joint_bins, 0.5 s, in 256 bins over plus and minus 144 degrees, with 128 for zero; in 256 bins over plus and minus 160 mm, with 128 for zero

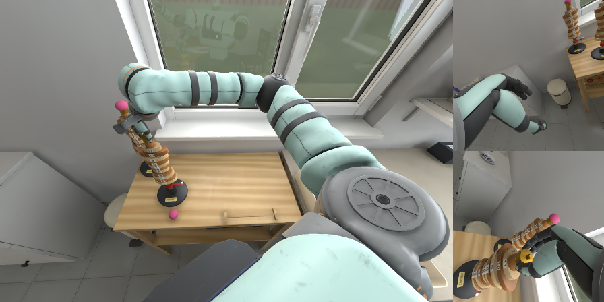R joints 85 43 -62 105 90 -96 90, 499 -26 363, 0 -1 -100, 94 33 -1, 22, tips 12 23 104, 18 57 105, 3 58 105. L joints -44 63 77 121 136 -103 36, 220 501 406, 0 -21 -98, -100 -1 0, 51, tips 12 -7 104, 18 -71 105, 3 -71 105. Torso joints 314. Base. Head -33 45. Camera 89 -42 682, 55 -38 -74, -54 -84 3

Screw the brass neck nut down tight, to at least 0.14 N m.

143 120 112 120 146 109 179 22 129 128 128 128 128 128 128 128 128 128 128 128 128 128 128 128 162 128 128 128 128 128 128 128 128 128 128 128 128 128 128 128
